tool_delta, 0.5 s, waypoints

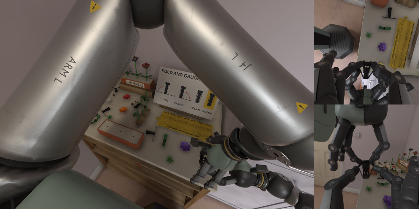R 187 451 173, -95 -16 28, 31 -20 93, 31, tips 0 -26 144, 23 99 132, 0 22 145, -23 99 132. L 158 433 176, -19 96 22, 30 -16 94, 15, tips 0 19 143, 23 -78 145, 0 -14 146, -23 -78 145. Base. Head 23 44. Camera 1416, 0 70 72, 100 0 0

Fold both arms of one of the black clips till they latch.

R500499503500500500480t500510498i500497503m500489498r500497503 L499500500500500500485t500477490i500499500m500533482r500499500 B500500500
